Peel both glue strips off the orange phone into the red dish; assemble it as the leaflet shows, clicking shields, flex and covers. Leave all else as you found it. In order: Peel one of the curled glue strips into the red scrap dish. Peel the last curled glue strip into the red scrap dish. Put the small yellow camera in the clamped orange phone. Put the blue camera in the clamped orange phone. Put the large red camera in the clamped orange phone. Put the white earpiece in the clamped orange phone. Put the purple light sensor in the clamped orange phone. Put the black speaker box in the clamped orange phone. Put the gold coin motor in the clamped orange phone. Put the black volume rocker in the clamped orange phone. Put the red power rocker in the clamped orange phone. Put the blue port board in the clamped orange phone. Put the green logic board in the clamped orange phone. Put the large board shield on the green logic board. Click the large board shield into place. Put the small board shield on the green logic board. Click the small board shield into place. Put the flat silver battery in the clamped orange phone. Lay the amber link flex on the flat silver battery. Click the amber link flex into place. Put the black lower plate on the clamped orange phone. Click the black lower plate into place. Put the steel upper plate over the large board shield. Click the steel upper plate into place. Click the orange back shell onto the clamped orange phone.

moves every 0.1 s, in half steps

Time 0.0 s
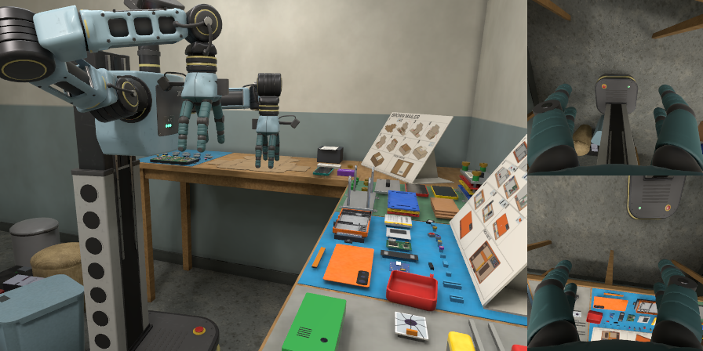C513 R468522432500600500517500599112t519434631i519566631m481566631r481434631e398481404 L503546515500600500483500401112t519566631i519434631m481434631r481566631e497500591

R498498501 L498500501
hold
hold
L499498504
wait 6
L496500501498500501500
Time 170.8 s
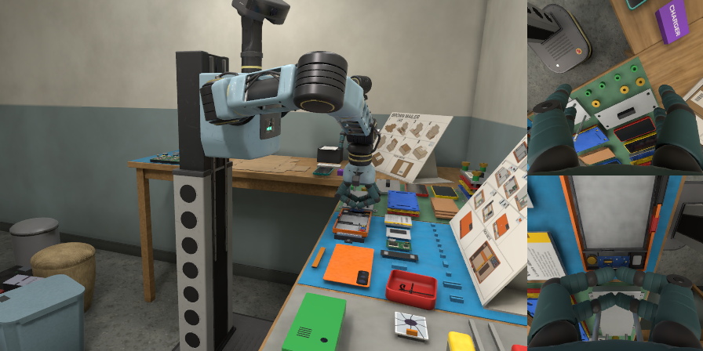C513 R565574488506599516406500534000t519493609i519508609m481506608r481494608e524494418 L586542586500600500576500565112t519566631i519434631m481434631r481566631e532485640

hold
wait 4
R496504499501500498500
R497510497
R497516497
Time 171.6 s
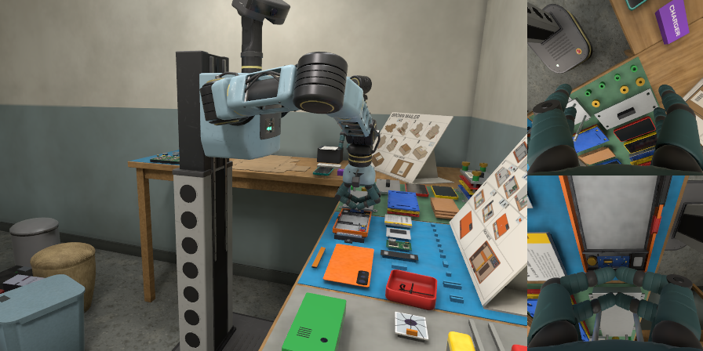C513 R565575488506598516406500534000t519493609i519508609m481506608r481494608e524494418 L586542586500600500576500565112t519566631i519434631m481434631r481566631e532485640

R497516497
R497512497
R498506499t500502499i500496497m500498499r500502499
Rt500501500i500499499m500499500r500501500
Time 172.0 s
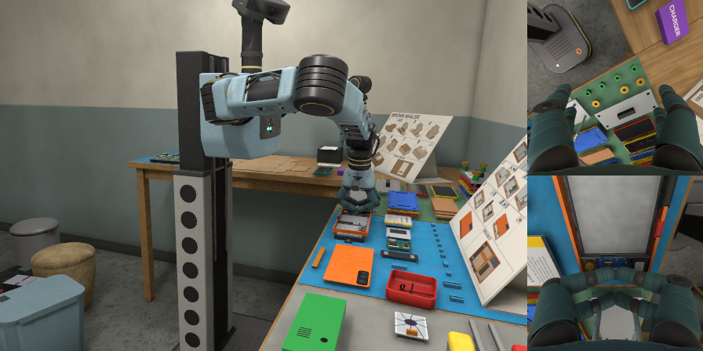C513 R565577488506598516406500534000t519493609i519508609m481506609r481494608e524495418 L586542586500600500576500565112t519566631i519434631m481434631r481566631e532485640

Rt500499500i500501500m500501500r500499500
Rt500497500i500504500m500503500r500497500
Rt500496500m500503499r500497499
Rm500503500r500497500
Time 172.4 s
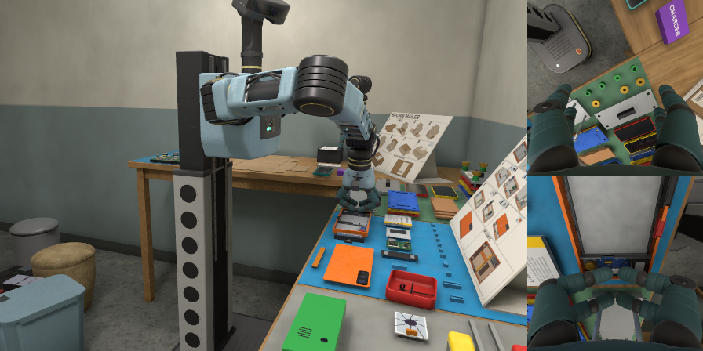C513 R565577488506598516406500534006t519489609i519511609m481509608r481491608e524495418 L586542586500600500576500565112t519566631i519434631m481434631r481566631e532485640

Ri500501500
hold
Rr500499501
R497496497
R497492497
R497486497m500501500
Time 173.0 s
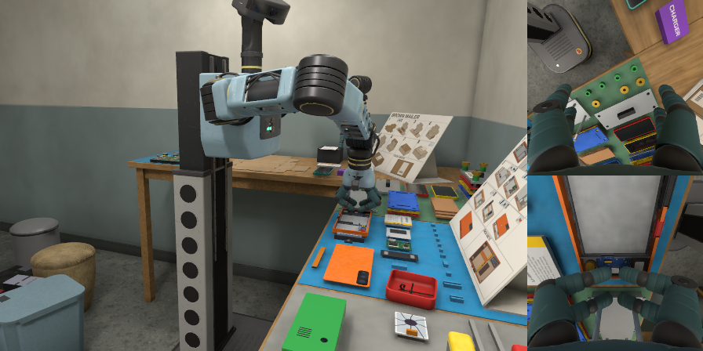C513 R565577488506598516406500534007t519489610i519512609m481510609r481489609e524495418 L586542586500600500576500565112t519566631i519434631m481434631r481566631e532485640

R497482495
R497480495
R497482495
hold
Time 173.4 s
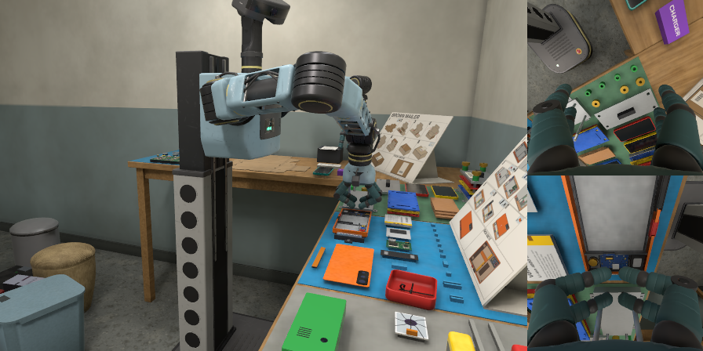C513 R565574487506598516406501534007t519489610i519512609m481511609r481489609e523494417 L586542586500600500576500565112t519566631i519434631m481434631r481566631e532485640

hold
hold
R498498499
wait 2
R497494489500504500500t500498500i500502500m500502500r500497500
R498490477500512500500
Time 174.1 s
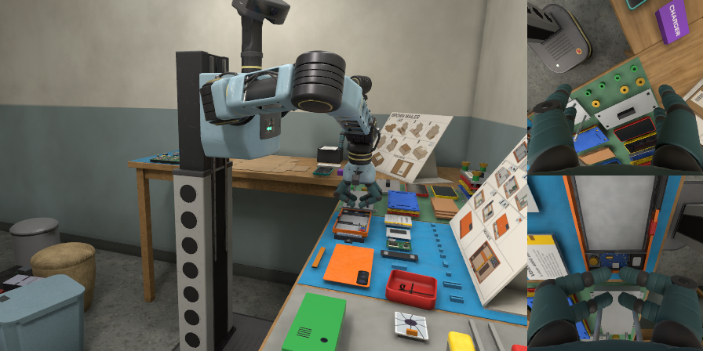C513 R565573487506598516406500534008t519488610i519512609m481512609r481489609e523494417 L586542586500600500576500565112t519566631i519434631m481434631r481566631e532485640

R498490460498528501500m500502500
R500494446495546503500
R502498432493566504500e473488478
R503500422492582506500e471488478
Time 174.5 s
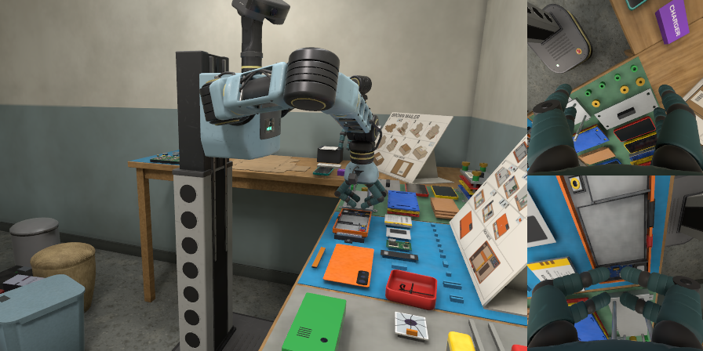C513 R565572481508599514413500549011t519487610i519514610m481513609r481486609e519492414 L586542586500600500576500565112t519566631i519434631m481434631r481566631e532485640

R502502416494590507500e470488479
R503504412494594509500
R504506410494596509500
R504506410495596509500
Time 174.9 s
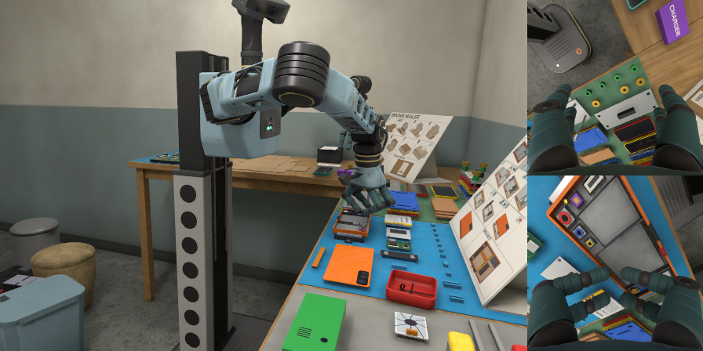C513 R566573466508600505451499587011t519487610i519514610m481514609r481486609e513491410 L586542586500600500576500565112t519566631i519434631m481434631r481566631e532485640

R503504412495594509500
R505504414497590510500e477502485
R503504420499582510500e480500488
R503506428500574508500
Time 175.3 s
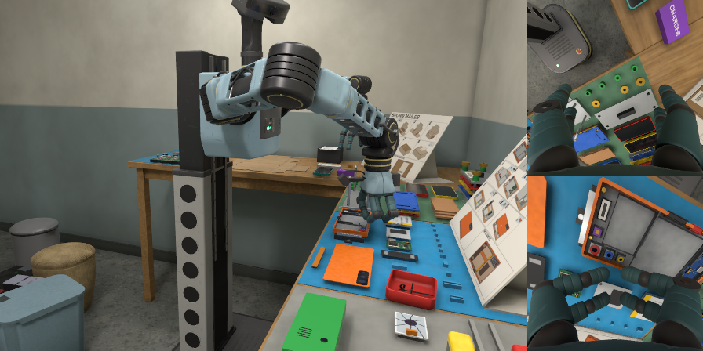C513 R567574452504600501500499600011t519487610i519514610m481514609r481486609e509492407 L586542586500600500576500565112t519566631i519434631m481434631r481566631e532485640

R502506440500562506500
R501506451500550506500
R500508461501534504500
R500510469
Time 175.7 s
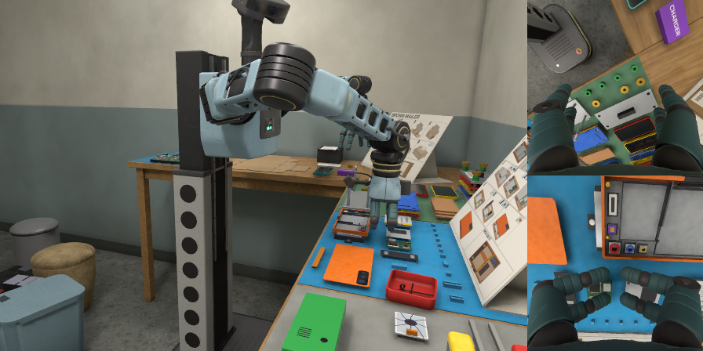C513 R568575443500600501530499595011t519487610i519514610m481514609r481486609e507493405 L586542586500600500576500565112t519566631i519434631m481434631r481566631e532485640

R499510481500508500500
R499506489
hold
hold
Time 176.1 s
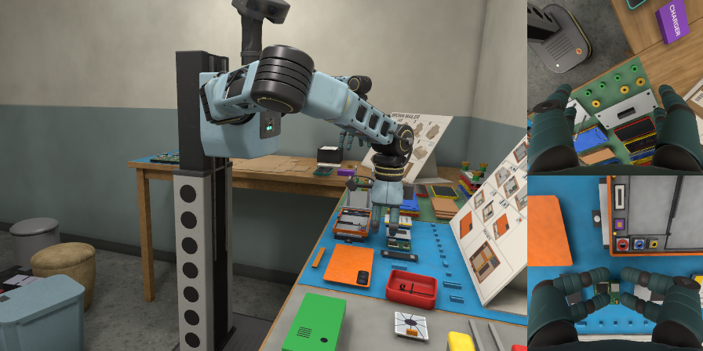C513 R568576441500600500534499594011t519487610i519514610m481514609r481486609e506493405 L586542586500600500576500565112t519566631i519434631m481434631r481566631e532485640

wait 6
R498508499
R498516499498500501500
R498522499
R498520501
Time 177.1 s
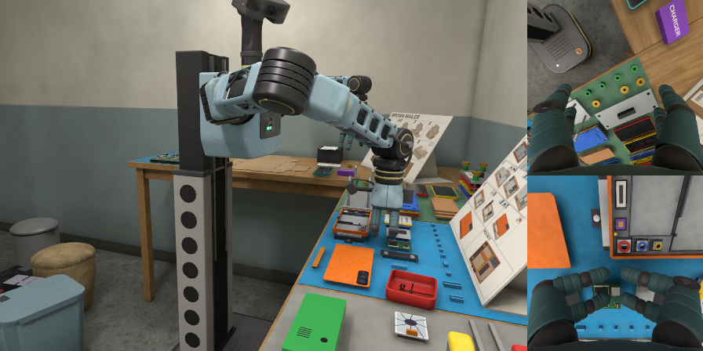C513 R568579441500600500534501594011t519487610i519514610m481514609r481486609e507494405 L586542586500600500576500565112t519566631i519434631m481434631r481566631e532485640

R498514501
hold
hold
hold
R498500499t500505500i500495500m500495500r500505500
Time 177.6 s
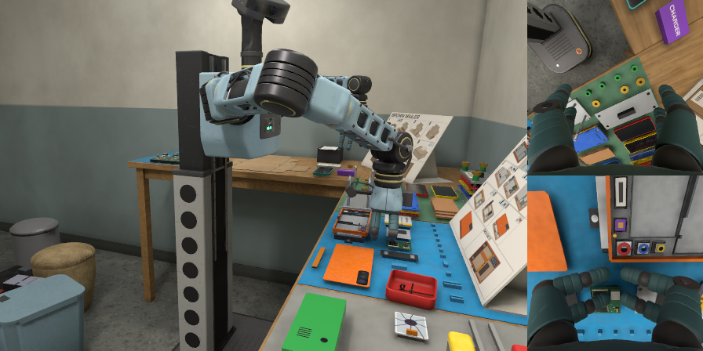C513 R568580441500600499534501594011t519487610i519514610m481514609r481486609e507495405 L586542586500600500576500565112t519566631i519434631m481434631r481566631e532485640

hold
Rt500506500i500495500m500495500r500505500
Rt500506500i500495500m500495500r500505500
Ri500495500m500495500r500500499
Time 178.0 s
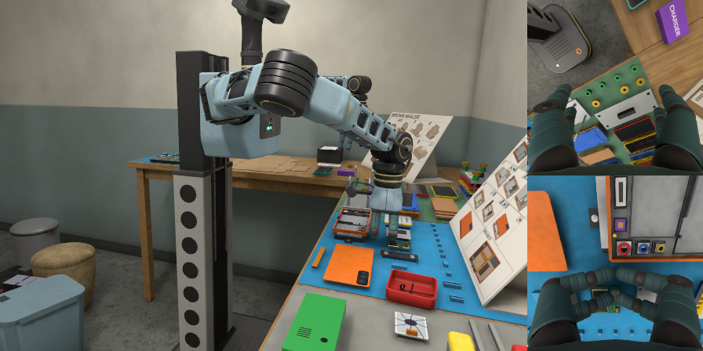C513 R568580441500600499534501594000t519494610i519508610m481509609r481491610e507495405 L586542586500600500576500565112t519566631i519434631m481434631r481566631e532485640

Rt500500498i500498498m500498498r500502498
Rr500503497
Rt500500498
Rr500503498
